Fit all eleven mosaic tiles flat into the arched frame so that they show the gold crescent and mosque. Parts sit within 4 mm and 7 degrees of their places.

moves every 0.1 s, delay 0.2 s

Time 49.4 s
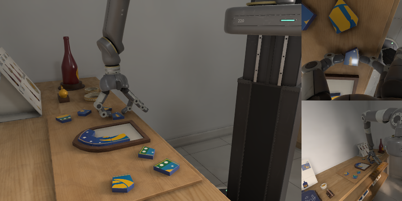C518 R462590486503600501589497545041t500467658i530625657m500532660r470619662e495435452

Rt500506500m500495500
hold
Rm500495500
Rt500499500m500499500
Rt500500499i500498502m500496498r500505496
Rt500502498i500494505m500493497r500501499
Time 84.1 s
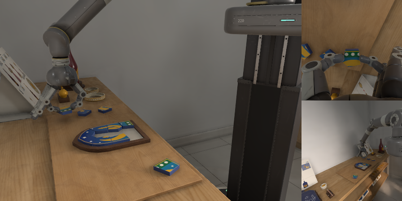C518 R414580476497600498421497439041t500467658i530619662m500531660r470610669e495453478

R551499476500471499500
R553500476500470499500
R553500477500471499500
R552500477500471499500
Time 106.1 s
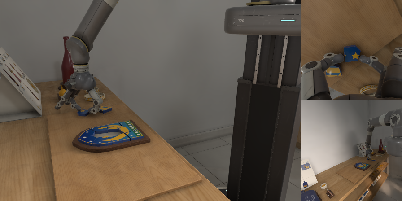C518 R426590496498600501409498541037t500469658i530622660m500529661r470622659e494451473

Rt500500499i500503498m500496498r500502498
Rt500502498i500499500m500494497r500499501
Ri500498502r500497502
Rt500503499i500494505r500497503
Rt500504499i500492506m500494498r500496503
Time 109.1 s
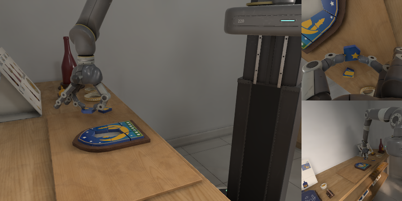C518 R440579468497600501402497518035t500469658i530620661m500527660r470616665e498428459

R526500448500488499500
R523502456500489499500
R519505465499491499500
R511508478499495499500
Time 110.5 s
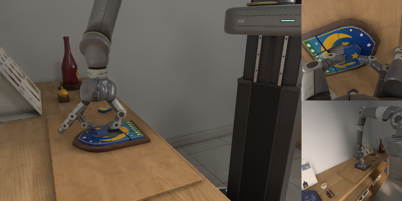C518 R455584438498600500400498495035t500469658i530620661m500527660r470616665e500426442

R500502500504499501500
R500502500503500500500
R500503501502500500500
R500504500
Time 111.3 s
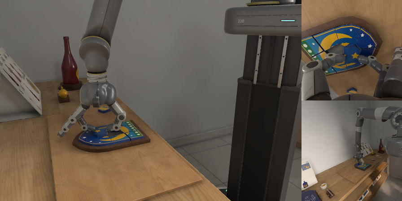C518 R455586438497600506400497493035t500469658i530620661m500527660r470616665e500428435

hold
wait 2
Rt500502499i500503498m500496499r500501499
Rt500499500i500499500m500499500r500501500
Rt500498500i500499500m500502500
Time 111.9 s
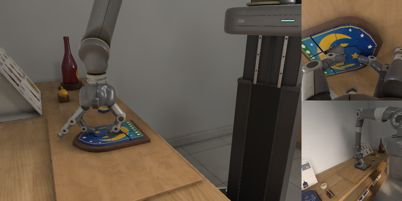C518 R454587438497600506400497493035t500469658i530621660m500527660r470615665e499429435

Ri500499501
Rm500503500r500501499
Ri500503498r500505496
Ri500502498r500507495
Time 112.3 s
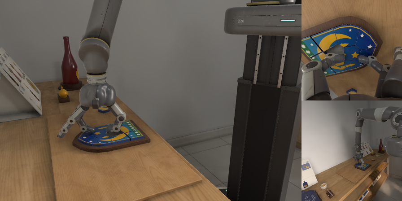C518 R454587438497600506400497493038t500468658i530621660m500529660r470616664e499429435

Ri500503497r500507494
Rr500505496
hold
Rr500505496
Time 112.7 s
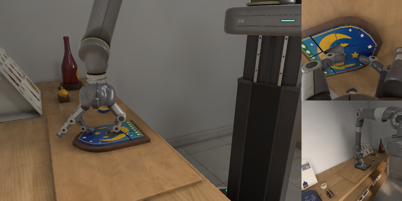C518 R454587438497600506400497493039t500467658i530623658m500530660r470621661e500429435

R500498499t500495501m500505501r500503497
R500495499
R500491501
R500486503
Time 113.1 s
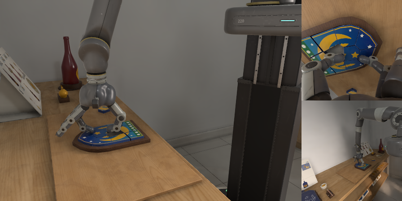C518 R454586438497600506400497493043t500466658i530624657m500532661r470624658e500429435

R499484509499496500500
R497487518499492500500
R495491530499487500500
R493496541499482499500
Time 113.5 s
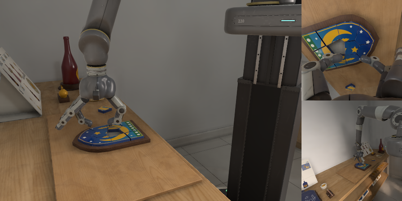C518 R454580441496600505401497489048t500463659i530624657m500535661r470624657e501424437

R492499548499478499500
R492500551499477499500
R492500552498477499500
R491500552498477500500
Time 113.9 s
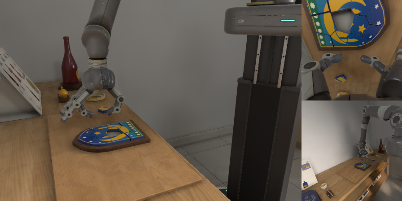C518 R451579463496600503410498456049t500463659i530624657m500535661r470624657e500423460

R491500552499477500500
R492500551499477499500
R492501549499478499500
R492505547499480499500
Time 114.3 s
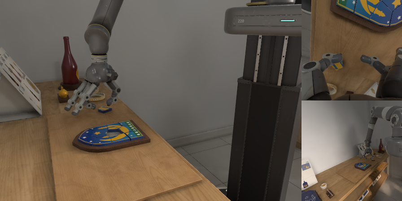C518 R447579486497600499432498426049t500463659i530624657m500535661r470624657e503427484

R493509539499483499500
R496512527500487500500
R498512516500493500500
R499509507500497500500
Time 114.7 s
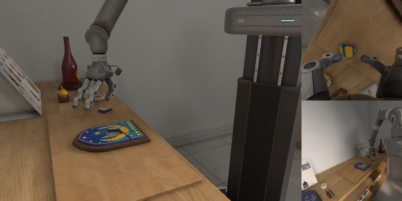C518 R444582502499600497453497412049t500463659i530624657m500535661r470624657e506434496

R499505501
hold
hold
R500499500
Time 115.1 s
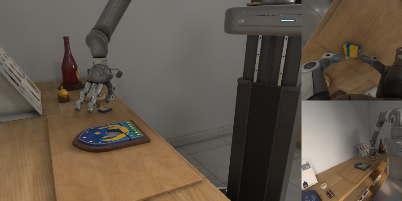C518 R444585505499600497457497410049t500463659i530624657m500535661r470624657e506439499

hold
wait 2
R500502500
R500505500500501500500
R500507500
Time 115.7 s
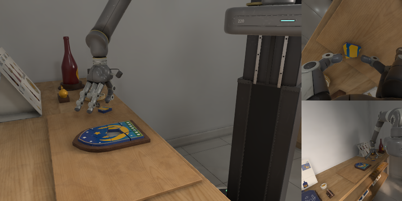C518 R444585505499600497457497410049t500463659i530624657m500535661r470624657e506439499

R500508500
R500507500
R500506500
R500504500
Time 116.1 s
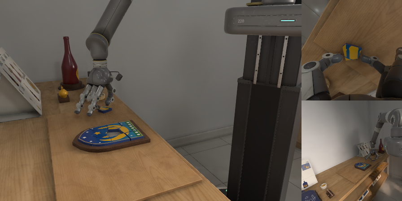C518 R444589505499600497456497410049t500463659i530624657m500535661r470624657e505441499

R501503500
hold
R500500500
hold
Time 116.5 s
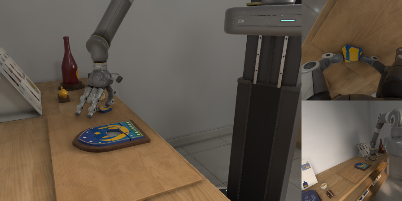C518 R444590505499600497456497410049t500463659i530624657m500535661r470624657e505443499

hold
Rt500504499m500496499
Rt500505499m500495499
hold
Rm500495500
Rt500502500m500499500
Rt500504499i500498502m500496498r500498502
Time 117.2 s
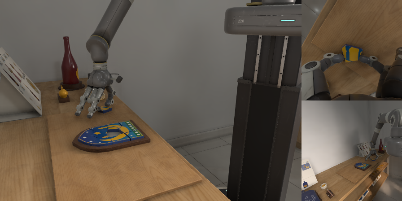C518 R444590505499600497456497410041t500467658i530624657m500531660r470624657e505443499

Rt500506498i500493506m500493497r500493506
Rt500506498m500492497
Rt500506498i500492506m500491497r500492506
Ri500492506r500492506
Ri500492506r500492506
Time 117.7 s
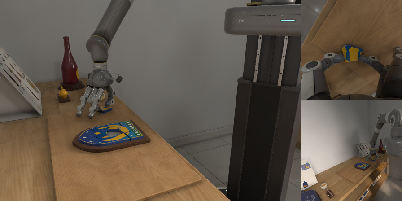C518 R444590505499600497456497410040t500467658i530618662m500531660r470619662e505443499

Ri500492505r500492505
Rt500507497i500492505m500491496r500492505
Ri500506496r500506496
Ri500506496r500506496
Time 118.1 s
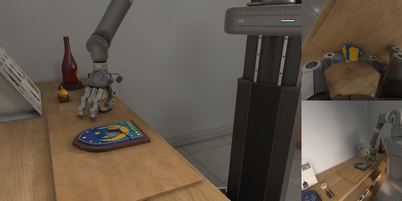C518 R444590505499600498456497410040t500467658i530609669m500531660r470609669e505443499

hold
Ri500506496r500506496
Ri500506496
Ri500506496r500506496
Rm500490496r500503497
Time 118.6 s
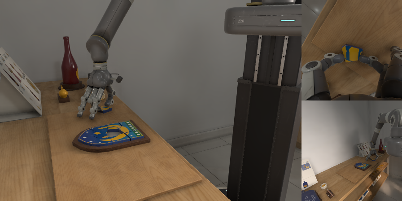C518 R444590505499600497456497410040t500467658i530617664m500531660r470616664e505443499

hold
hold
hold
R500496500
R500491500
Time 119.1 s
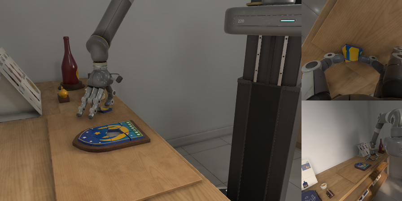C518 R444590505499600497456497410040t500467658i530619662m500531660r470616664e505443499

R500485500
R501481499500501500500
R502480495500505500500
R504482490500510500500
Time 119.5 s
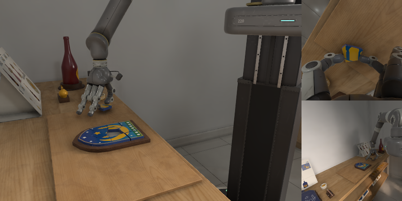C518 R444585505499600498456497410040t500467658i530619662m500531660r470615665e506438499

R508489480500520500500
R511495471500530499500
R513498462500537499500
R515499458500541499500
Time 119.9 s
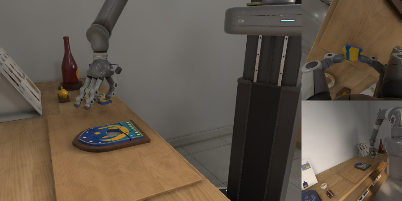C518 R447579498498600498436497424040t500467658i530619662m500531660r470615665e505429491

R517500457500542500500
R517500457500543500500
R516500457500543499500
R516500457500543499500
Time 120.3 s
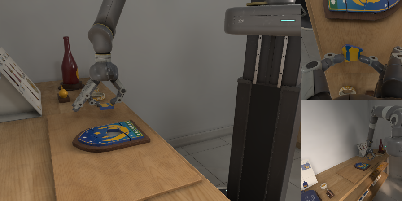C518 R453579480497600499403497477040t500467658i530619662m500531660r470615665e502423472

R516500456500543500500
R516499457501543500500
R516499457500542499500
R516500458500541499500
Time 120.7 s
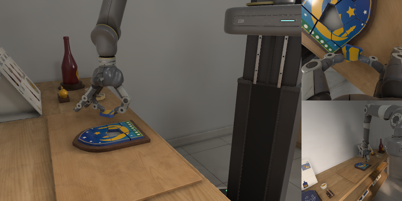C518 R460579460498600501410497544040t500467658i530619662m500531660r470615665e502420449

R513502465500536500500
R511505472500528500500
R507508482500518500500
R503511491500509500500
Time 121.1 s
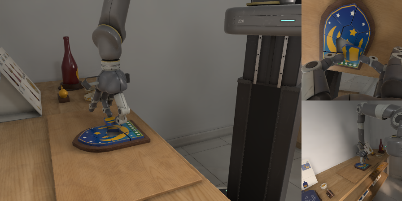C518 R466579443499600502451498587040t500467658i530619662m500531660r470615665e505420431

R501509497
R501506499500500500500
hold
hold
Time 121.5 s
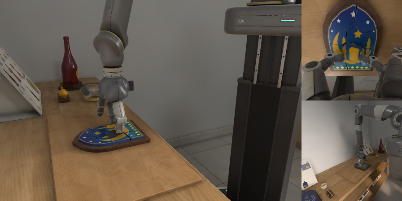C518 R467584439499600502463498593040t500467658i530619662m500531660r470615665e504423428

hold
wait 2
R500500500
R501501500
R501502499500500499500
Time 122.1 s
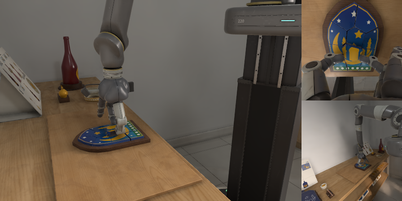C518 R468584439499600502462498593040t500467658i530619662m500531660r470615665e504423428

R500503499
R500504500
R501504501
R500504500
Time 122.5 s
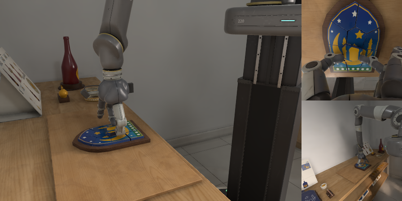C518 R468585439500600502462498593040t500467658i530619662m500531660r470615665e504424427

R500503499
R500502500500501500500
R500502500
hold
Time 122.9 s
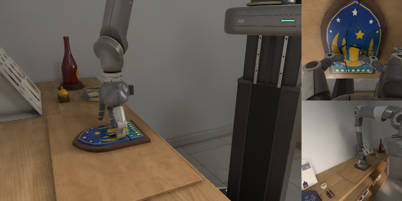C518 R468587439500600502463498593040t500467658i530619662m500531660r470615665e503426427

hold
Rt500505498i500502498r500502498
hold
hold
Rt500503499i500502498m500495498r500503498
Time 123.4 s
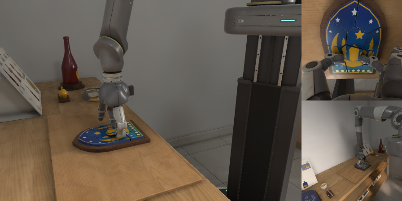C518 R468587439500600502463498593040t500467658i530618663m500531660r470613667e503426428

Rt500501500i500502499m500500501r500503498
Rt500498500m500502500
Rt500497500m500503500
hold
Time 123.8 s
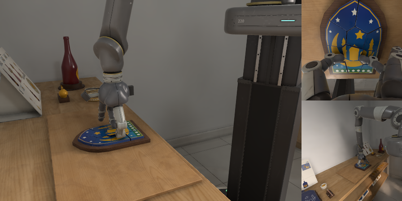C518 R468587439500600502463498593040t500468658i530617663m500531660r470614666e503426428

Ri500500501
Rt500498500
Ri500500501m500501500
hold
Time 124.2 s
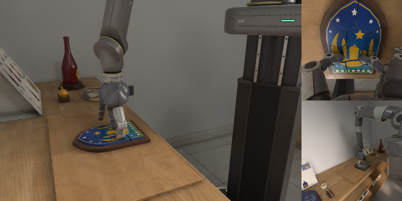C518 R468587439500600502463498593045t500465658i530619662m500533660r470615665e503426428

Rt500498501m500501500
Ri500502499
Rm500501500
hold
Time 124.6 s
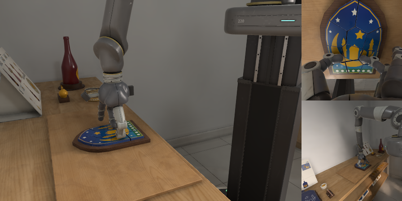C518 R468587439500600502463498593046t500464658i530618662m500534660r470615665e503426427

R500499500t500493509i500502498m500509513r500504497
R500496500t500480518i500504497m500515517r500507494
R500492500t500472518i500505496m500518516
R501490500m500521511r500505495
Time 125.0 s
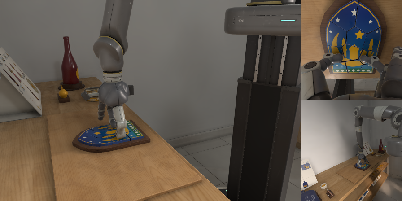C518 R468585439500600502463498593052t500460664i530620661m500535668r470617663e503425427

R501488501501501500500i500502498m500521506r500505496
R500482504502501502500t500488501m500507501
R500475509503502505500t500502498i500502498m500500499r500503497
R499474515504504508500t500507498m500495498r500505496
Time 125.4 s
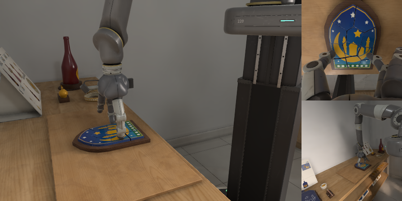C518 R467580440499600503464497593100t500436678i530623659m500559680r470619662e505421427

R498477517504506512500t500507499i500504496r500505496
R497480516503507517500r500505496
R498485513501507519500r500504497
R498491506498505518500e497490547
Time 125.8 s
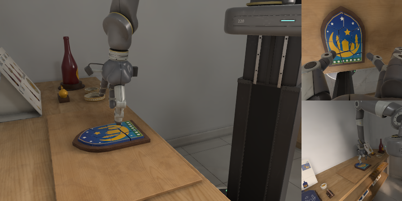C518 R466569446484598508472487595091t500441676i530622659m500556678r470623659e511410428

R497495500496504517500i500504496
R498489491493503518500i500503497
R501477485489502519500
R503470482488501517500
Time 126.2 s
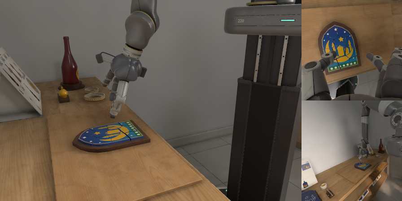C518 R465564447456589507485485598090t500442676i530622660m500556678r470624657e511404451

R504472483489500513500
R504480486491500509500
R503487491494499506500
R502494495496499503500i500503497
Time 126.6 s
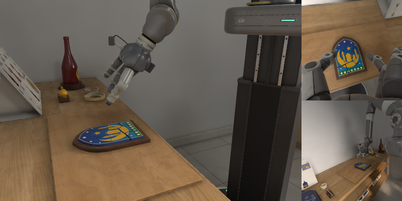C518 R466552440439579496488496599090t500442676i530621660m500556678r470625657e514401462

hold
hold
R500500500i500503497
hold
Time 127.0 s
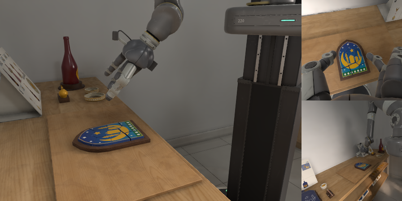C518 R466550438436577492487500599090t500442676i530620661m500556678r470625657e515401466

hold
Ri500503497
hold
Ri500503497
Ri500503497
Ri500503497
hold
Ri500505496
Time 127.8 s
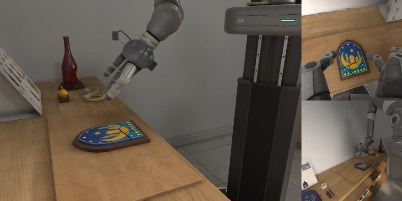C518 R466550438436577492487500599090t500442676i530616664m500556678r470625657e515401466

hold
hold
Ri500505496
Ri500505496
hold
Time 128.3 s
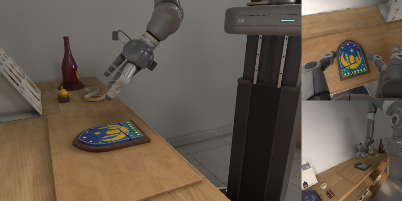C518 R466550438436577492487500599090t500442676i530620661m500556678r470625657e515401466

hold
Ri500502498
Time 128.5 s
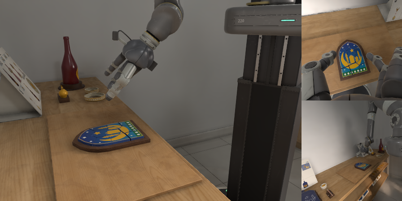C518 R466550438436577492487500599090t500442676i530623658m500556678r470625657e515401466

done
